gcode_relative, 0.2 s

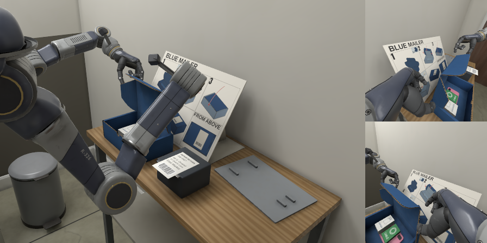R 559 -68 1019, 2 58 -81, 88 38 30, 32, tips 15 14 124, 15 79 126, 6 44 74, -10 40 66, -22 39 60. L 584 216 975, -35 -59 -73, -81 58 -8, 32, tips 15 -14 124, 15 -79 125, 6 -43 74, -10 -40 66, -21 -39 60. Base. Camera -6 -762 1402, 58 67 -46, 76 -64 4

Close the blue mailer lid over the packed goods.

T1 G91 G1 X11.0 Y-12.3 Z-23.4 A2.2 B7.8 C7.0 S32.0
T2 G91 G1 X0.0 Y0.0 Z0.0 A0.0 B0.0 C0.0 S31.7
